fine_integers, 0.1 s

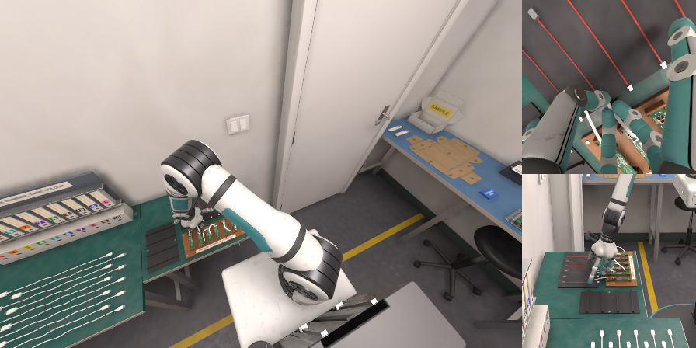R 526 303 829, 24 -1 -97, -97 2 -24, 7, tips 0 -11 144, 98 -32 141, 7 9 145, -7 10 145, -98 -32 141. Base. Camera 13 159 1731, 58 -26 -77, -40 -92 0
52565,30286,82899,-20712,21211,-2603,724,0,-1130,14435,9758,-3165,14094,722,887,14494,-750,952,14498,-9764,-3213,14071,0,0,0

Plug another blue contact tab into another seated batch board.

52611,30268,82714,-20704,21203,-2602,1106,0,-1480,14535,10458,-3365,13544,823,1137,14544,-850,1202,14548,-10464,-3413,13571,-3,-21,1
